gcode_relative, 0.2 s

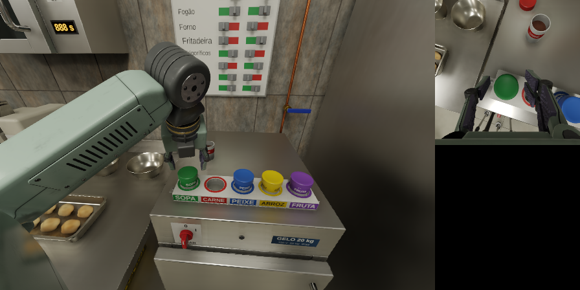R 470 311 91, 28 31 -91, 74 -68 0, 67. Base. Camera 230 51 343, 72 49 -50, 56 -83 0

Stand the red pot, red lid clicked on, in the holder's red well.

G91 G1 X36.0 Y24.2 Z7.1 A0.0 B-0.1 C-0.4 S67.9
